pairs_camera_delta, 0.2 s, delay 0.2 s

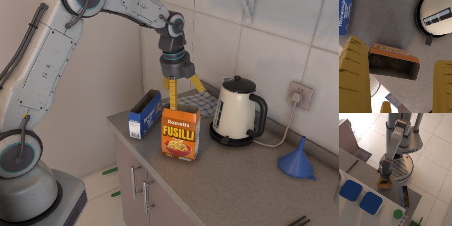R 37 -51 909, 16 75 64, 97 -24 4, 101. Camera 662, 1 -85 -52

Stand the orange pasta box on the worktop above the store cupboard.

position x=-28 y=-16 z=-40 rotation rx=+7.0 ry=+3.9 rz=-6.5
